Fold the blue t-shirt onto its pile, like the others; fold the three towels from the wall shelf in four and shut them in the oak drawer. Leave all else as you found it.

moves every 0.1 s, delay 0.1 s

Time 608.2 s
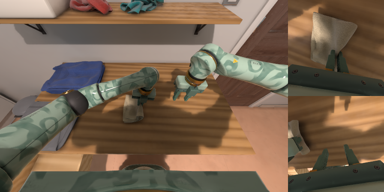C554 R543605319490599500599510501045e613551286 L494629328480598500598520501008e440577298 E500554

hold
L489486499500500499500
L478473499500500497500
L473468499500500496500
L472468499500500497500
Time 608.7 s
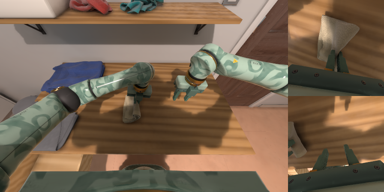C554 R543605319489599500599511501045e613551286 L488621328483599501598517502008e434574299 E500554

L470468498499499497500
L467468497499499497500
L465468496499500497500e464481496
L464470496499500497500
L462481493
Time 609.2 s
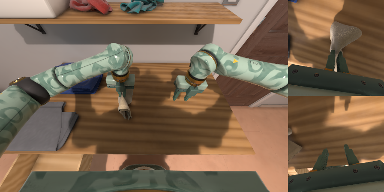C554 R543605319489599500599511501045e613551286 L471604327489599501599511502008e414564299 E500554

L459493490
L456498489
L455499489
L456499488e466502472
L457499488
